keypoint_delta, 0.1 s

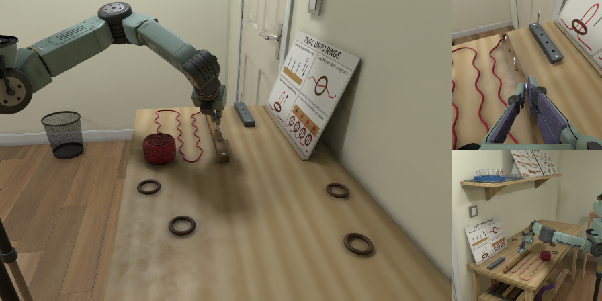R -16 389 911, 14 75 64, 98 0 -21, 5. Base. Camera 462, 2 49 87, 100 -4 0

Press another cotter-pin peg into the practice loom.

R500506500505499499495499501 B500500500
